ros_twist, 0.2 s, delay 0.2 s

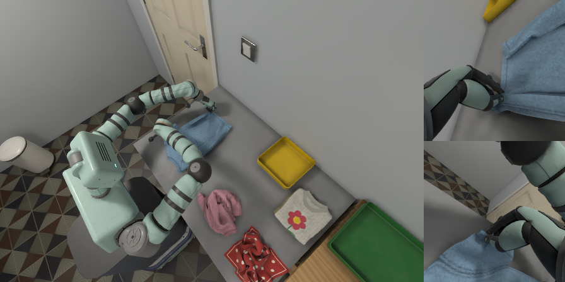R 451 208 73, 0 7 -100, 31 95 6, 0, tips 16 37 103, 19 48 106, 4 43 103. L 729 160 32, 3 2 -100, -64 77 -1, 0, tips 14 -37 103, 21 -45 105, 3 -45 104. Base. Camera 354 -458 983, 23 42 -88, 76 -64 -11

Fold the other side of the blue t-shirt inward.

right_twist: {linear: {x: 0.000, y: -0.112, z: 0.044}, angular: {x: 0.12, y: -0.01, z: 0.26}}
right_gripper: {position: 0.000}
right_thumb: {thumb_x: 0.000, thumb_y: 0.000, thumb_z: 0.000}
right_index: {index_x: 0.000, index_y: 0.000, index_z: 0.000}
right_middle: {middle_x: 0.000, middle_y: 0.000, middle_z: 0.000}
left_twist: {linear: {x: 0.001, y: -0.038, z: 0.016}, angular: {x: 0.10, y: 0.00, z: -0.08}}
left_gripper: {position: 0.000}
left_thumb: {thumb_x: -0.003, thumb_y: -0.007, thumb_z: -0.002}
left_index: {index_x: -0.002, index_y: 0.005, index_z: -0.004}
left_middle: {middle_x: 0.000, middle_y: 0.000, middle_z: 0.000}
cmd_vel: {linear: {x: 0.000, y: 0.000}, angular: {z: 0.00}}
